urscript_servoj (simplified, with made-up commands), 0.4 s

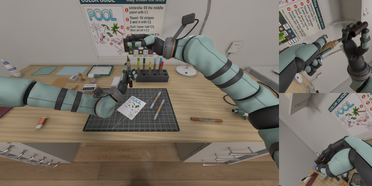R joints 90 50 -38 96 118 -35 76, 594 37 341, -35 94 0, 94 35 -1, 7, tips 13 28 104, 19 49 105, 5 47 105. L joints 118 56 -114 111 -42 -77 -78, 585 -7 244, -5 -89 46, -99 -1 -12, 0, tips 55 -81 66, 19 -37 49, 4 -36 46. Torso joints 88. Base. Head 0 23. Camera 276 0 430, 72 0 -69, 0 -100 0
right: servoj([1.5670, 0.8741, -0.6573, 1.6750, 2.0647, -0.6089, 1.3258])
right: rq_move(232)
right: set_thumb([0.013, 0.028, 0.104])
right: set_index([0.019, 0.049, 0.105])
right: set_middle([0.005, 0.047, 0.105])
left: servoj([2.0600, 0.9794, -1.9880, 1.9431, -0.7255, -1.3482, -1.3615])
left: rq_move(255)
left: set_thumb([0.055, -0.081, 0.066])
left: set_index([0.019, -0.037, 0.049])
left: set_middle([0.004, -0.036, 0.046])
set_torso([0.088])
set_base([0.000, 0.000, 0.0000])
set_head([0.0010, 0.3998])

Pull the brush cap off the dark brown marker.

right: servoj([1.5597, 0.9190, -0.6823, 1.7158, 2.0302, -0.6815, 1.2792])
right: rq_move(255)
right: set_thumb([0.014, 0.041, 0.100])
right: set_index([0.018, 0.041, 0.102])
right: set_middle([0.005, 0.040, 0.102])
left: servoj([1.9885, 1.0008, -1.9485, 1.9254, -0.7163, -1.3508, -1.2642])
left: set_thumb([0.054, -0.080, 0.067])
left: set_index([0.019, -0.040, 0.046])
left: set_middle([0.004, -0.041, 0.043])
set_base([0.000, 0.000, -0.0002])
